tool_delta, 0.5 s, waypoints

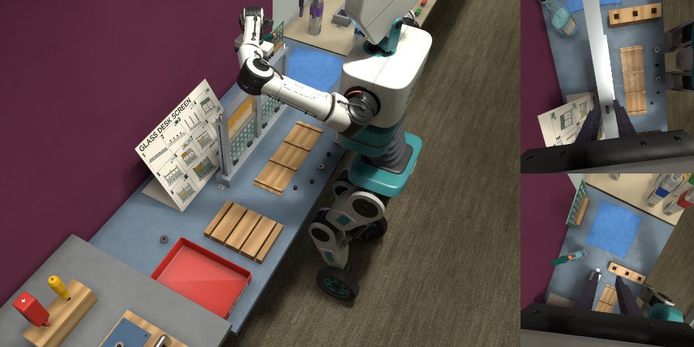R 179 989 1636, 0 100 0, 97 0 -25, 39. L -27 1065 1321, 0 100 1, 87 0 -49, 30. Base. Camera 2108, -1 77 64, 100 1 0

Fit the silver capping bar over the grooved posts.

R500500500 L500502499500500500470 B500500500
